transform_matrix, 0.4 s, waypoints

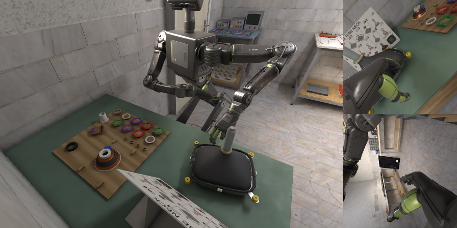R 13 257 173, -94 11 34, -12 80 -59, 96, tips 15 -12 123, 21 106 124, 4 106 125, -13 107 122, -28 104 102. L 246 474 63, 9 -1 -100, -99 -8 -9, 70, tips 15 -4 125, 24 -89 126, 7 -89 126, -10 -40 66, -21 -40 59. Base. Camera 753 774 650, -47 -63 -62, -79 62 -3
right matrix: 0.331 -0.123 -0.935 0.013 0.594 0.797 0.106 0.257 0.733 -0.591 0.337 0.173; gripper: 0.096; thumb: 0.015 -0.012 0.123; index: 0.021 0.106 0.124; middle: 0.004 0.106 0.125; ring: -0.013 0.107 0.122; little: -0.028 0.104 0.102
left matrix: 0.080 -0.992 0.094 0.246 -0.997 -0.081 -0.006 0.474 0.013 -0.093 -0.996 0.063; gripper: 0.070; thumb: 0.015 -0.004 0.125; index: 0.024 -0.089 0.126; middle: 0.007 -0.089 0.126; ring: -0.010 -0.040 0.066; little: -0.021 -0.040 0.059
base: 0.000 0.000 0.000

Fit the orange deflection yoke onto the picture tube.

right matrix: 0.332 -0.123 -0.935 0.013 0.595 0.797 0.106 0.256 0.732 -0.592 0.338 0.173
left matrix: 0.080 -0.992 0.093 0.240 -0.997 -0.081 -0.005 0.468 0.013 -0.093 -0.996 0.102; little: -0.022 -0.040 0.059
